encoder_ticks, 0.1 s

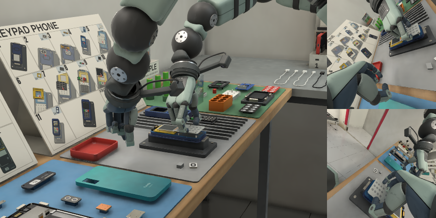R joints 103 15 67 92 34 -27 -86, 421 62 43, -22 -2 -98, 0 100 -2, 26, tips 13 13 91, 13 66 91, 5 37 57, -8 34 51. L joints 134 3 -22 111 -46 -1 -50, 494 212 53, 0 -1 -100, -71 71 0, 10, tips 14 -24 90, 15 -55 91, 5 -36 63, -8 -34 56. Torso joints 618. Base. Camera 62 909 354, 43 -86 -28, -90 -44 -2
3217,2220,2813,3100,2430,1743,1064,26,13,13,91,13,66,91,5,37,57,-8,34,51,3571,2086,1793,3310,1527,2035,1479,10,14,-24,90,15,-55,91,5,-36,63,-8,-34,56,618,0,0,2048

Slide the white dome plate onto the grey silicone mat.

3228,2240,2811,3117,2432,1738,1063,22,13,15,90,13,63,91,5,37,57,-8,34,51,3571,2086,1793,3310,1527,2035,1480,9,14,-24,90,15,-56,91,5,-36,63,-8,-34,56,618,0,0,2048
